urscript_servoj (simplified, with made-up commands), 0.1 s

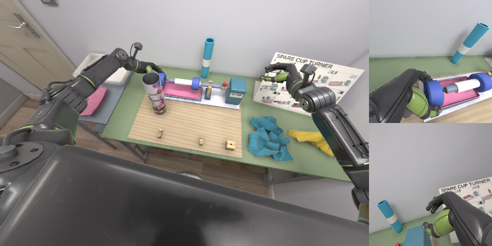R joints 33 48 -36 99 36 -30 81, 616 -209 991, 44 71 -55, 89 -41 19, 29, tips 15 25 125, 24 68 126, 6 69 125, -10 41 66, -21 39 59. L joints 52 44 -54 56 101 -53 15, 598 280 860, -16 -71 -68, -95 -7 30, 61, tips 16 -10 125, 24 -86 126, 6 -84 125, -10 -43 56, -22 -42 50. Torso joints 449. Base. Head 14 62. Camera 86 16 1399, 46 12 -88, 25 -97 0
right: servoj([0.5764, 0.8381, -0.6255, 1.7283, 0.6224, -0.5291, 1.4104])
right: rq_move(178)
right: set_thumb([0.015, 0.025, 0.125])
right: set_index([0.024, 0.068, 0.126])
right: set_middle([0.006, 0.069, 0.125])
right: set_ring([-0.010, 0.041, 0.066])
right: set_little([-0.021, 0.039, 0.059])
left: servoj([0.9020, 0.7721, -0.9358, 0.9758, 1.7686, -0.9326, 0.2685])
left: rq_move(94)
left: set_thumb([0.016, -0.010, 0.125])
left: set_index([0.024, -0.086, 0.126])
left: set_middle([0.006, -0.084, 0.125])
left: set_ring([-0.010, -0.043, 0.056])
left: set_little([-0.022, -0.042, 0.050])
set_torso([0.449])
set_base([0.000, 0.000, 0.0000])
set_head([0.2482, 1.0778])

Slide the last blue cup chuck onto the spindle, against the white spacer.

right: set_little([-0.021, 0.039, 0.060])
left: servoj([0.8983, 0.7698, -0.9331, 0.9829, 1.7709, -0.9286, 0.2740])
left: rq_move(134)
left: set_thumb([0.017, -0.037, 0.120])
left: set_index([0.023, -0.072, 0.124])
left: set_middle([0.006, -0.071, 0.123])
left: set_little([-0.021, -0.042, 0.050])
set_base([0.000, 0.000, -0.0001])
set_head([0.2476, 1.0756])
